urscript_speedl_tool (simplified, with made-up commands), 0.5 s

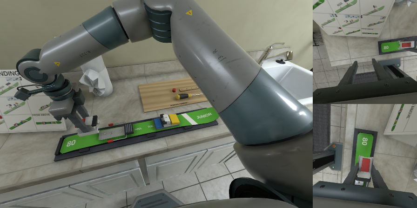R -288 406 272, 0 100 0, -24 0 97, 43. L -556 241 181, 0 100 0, 97 0 24, 56. Base. Head -14 46. Camera 524, 0 72 69, 100 0 0

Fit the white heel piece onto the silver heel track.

right: speedl(in_tool([0.026, -0.016, 0.055, 0.00, 0.00, 0.00]), a=5)
right: rq_move(189)
left: speedl(in_tool([0.000, 0.000, 0.000, 0.00, 0.00, 0.00]), a=5)
left: rq_move(144)
set_base([0.000, 0.000, 0.000])
set_head([0.00, 0.00])
